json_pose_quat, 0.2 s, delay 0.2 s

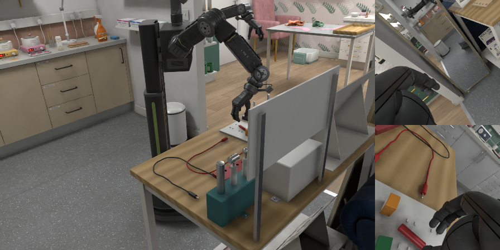R 340 -570 917, 0 1 -100, -89 -45 0, 24, tips 12 21 105, 20 58 105, 6 58 105, -8 34 55, -18 33 50. L 522 249 1090, 0 0 -100, -72 70 0, 77, tips 13 5 105, 20 -84 106, 5 -84 106, -8 -34 55, -18 -33 50. Base. Camera 180 -1822 1495, -5 90 -43, 100 3 -6
{"right": {"position": [0.340, -0.570, 0.917], "rotation": [0.003, -0.851, 0.524, 0.001], "gripper": 0.024, "thumb": [0.012, 0.021, 0.105], "index": [0.020, 0.058, 0.105], "middle": [0.006, 0.058, 0.105], "ring": [-0.008, 0.034, 0.055], "little": [-0.018, 0.033, 0.050]}, "left": {"position": [0.522, 0.249, 1.090], "rotation": [0.001, -0.390, 0.921, -0.001], "gripper": 0.077, "thumb": [0.013, 0.005, 0.105], "index": [0.020, -0.084, 0.106], "middle": [0.005, -0.084, 0.106], "ring": [-0.008, -0.034, 0.055], "little": [-0.018, -0.033, 0.050]}, "base": [0.000, 0.000, 0.000]}

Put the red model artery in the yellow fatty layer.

{"right": {"position": [0.340, -0.571, 0.907], "rotation": [0.003, -0.846, 0.533, -0.002], "thumb": [0.012, 0.021, 0.104], "middle": [0.005, 0.058, 0.105]}, "left": {"thumb": [0.013, 0.006, 0.105], "little": [-0.018, -0.033, 0.049]}}
